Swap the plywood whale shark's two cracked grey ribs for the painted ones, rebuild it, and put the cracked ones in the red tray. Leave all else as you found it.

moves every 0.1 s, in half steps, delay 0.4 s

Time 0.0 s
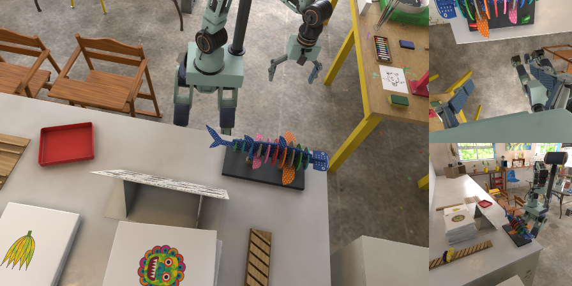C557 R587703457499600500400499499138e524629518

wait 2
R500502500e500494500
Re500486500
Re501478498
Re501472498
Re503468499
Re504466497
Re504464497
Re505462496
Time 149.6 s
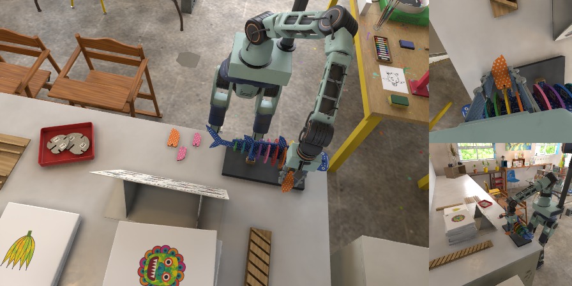C557 R588741374499600498401499517041e606640455

hold
R499500502
R500502504
R501502507498498499500e509498509
R501500510e510498510
R500500512499500502500e504494509
R501500510e502494508
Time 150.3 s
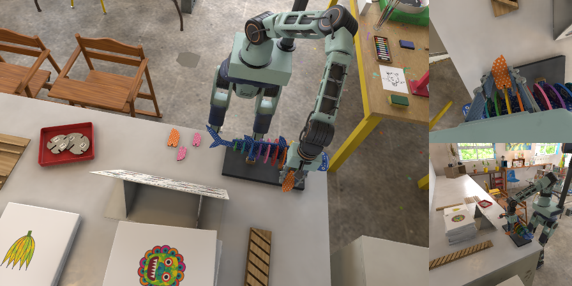C557 R588741374499600499401500517041e605640455

R501500510
R501500510
R501500510
R501500510
R501500510
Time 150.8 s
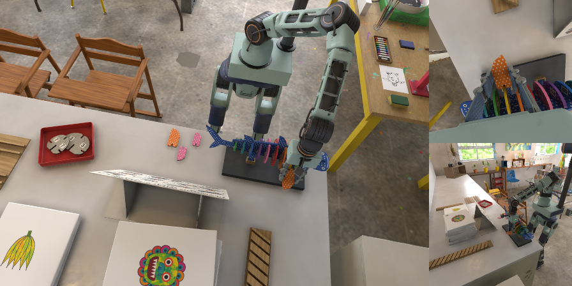C557 R588741377499600497401500516041e607639457

R501500510
R501498510
R501498510
R501498510
R501498510
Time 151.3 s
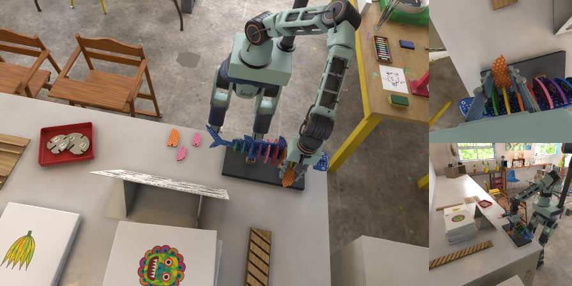C557 R589742379499600497401499516041e608637459

R501500510
R501500510
R501500510
R502500513
R501502510503500499500
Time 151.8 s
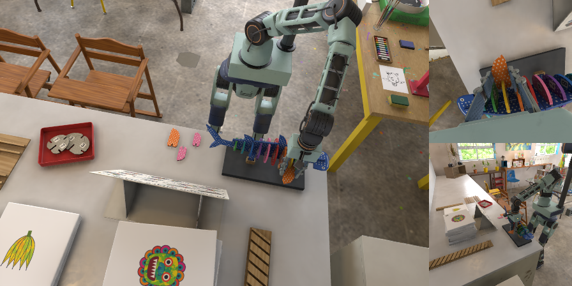C557 R589741382499600497401500516041e608635461

R500502504
R500502500
R499502497
R499500497
hold
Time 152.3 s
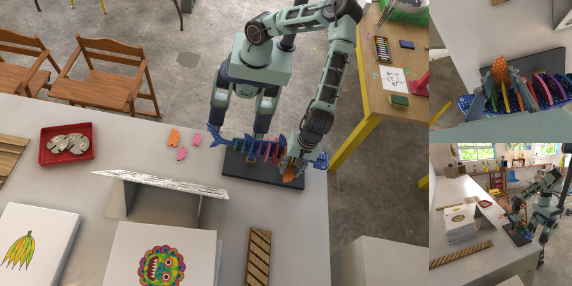C557 R589741383499600497401500516041e608634463

hold
R500500500500500500511
hold
hold
hold
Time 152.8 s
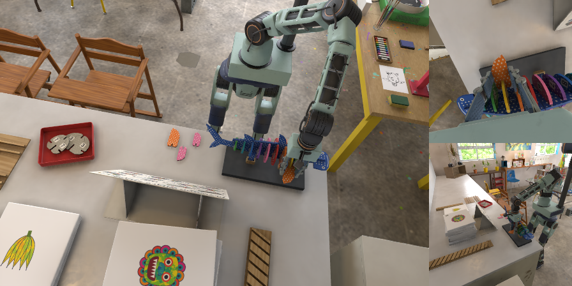C557 R589741382499600498401500516041e608635461

hold
R501490498
R498478499
R479474497
R455476494500500500492
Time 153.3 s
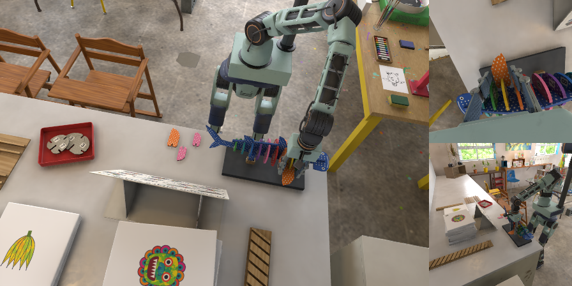C557 R589741382499600498401500516052e608635461

R425482491e474494486
R401488493e464494478
R390490501e455492478
R386488508e452490480
R388488516
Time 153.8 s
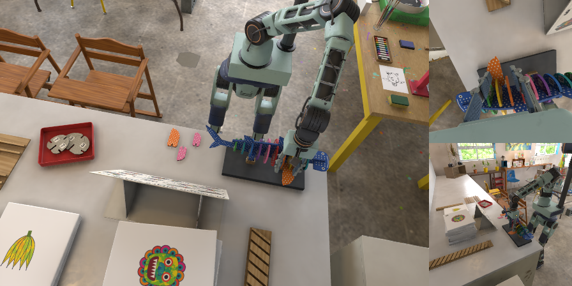C557 R582736381499600498401500516048e605633462

R389490523502500501500
R391490531
R395492538e457486495
R394496542e458490493
R394500542e454492493
